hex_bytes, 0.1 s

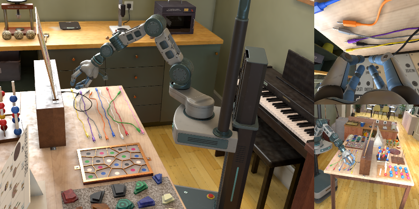R -381 848 1850, -64 77 -3, -51 -46 -73, 23, tips 0 -21 158, 21 0 158, 0 21 158, -21 0 158. Base. Camera 925, 3 45 89, 100 -7 0

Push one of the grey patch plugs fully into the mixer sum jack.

7FF7EE7EF8767A28CDDB0800800800800800800800800800800800800800800800
